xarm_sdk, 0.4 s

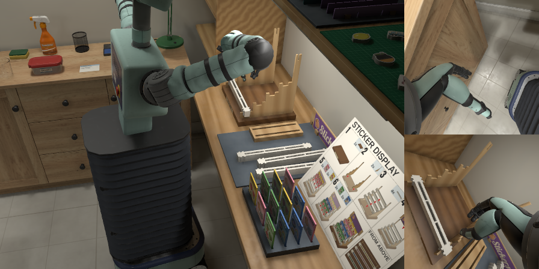R 444 -31 1051, 0 -1 -100, 96 29 -1, 28, tips 13 19 105, 17 60 105, 3 59 105. L 68 430 751, -24 -52 -82, -34 -74 58, 81, tips 13 10 103, 18 -89 104, 3 -90 105. Base. Camera -162 -1284 1844, 24 75 -62, 95 -32 -1
right.set_servo_cartesian([444.1, -31.2, 1050.9, -179.6, 0.4, 106.6])
right.set_gripper_position(299)
right.move_thumb(12.6, 18.9, 104.8)
right.move_index(17.4, 60.2, 105.0)
right.move_middle(3.3, 59.5, 105.4)
left.set_servo_cartesian([67.9, 430.3, 751.5, 144.9, 0.0, -24.9])
left.set_gripper_position(850)
left.move_thumb(12.7, 10.3, 103.3)
left.move_index(17.8, -89.0, 104.3)
left.move_middle(3.4, -89.5, 105.2)
base.move(0.0, 0.0, 0.0)

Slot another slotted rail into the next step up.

right.set_servo_cartesian([443.6, -115.9, 1072.2, -179.6, 0.2, 124.4])
right.move_thumb(12.5, 19.0, 104.8)
right.move_middle(3.3, 59.3, 105.4)
left.set_servo_cartesian([67.7, 430.6, 751.4, 145.0, 0.0, -24.9])
base.move(0.1, 0.1, 0.0)
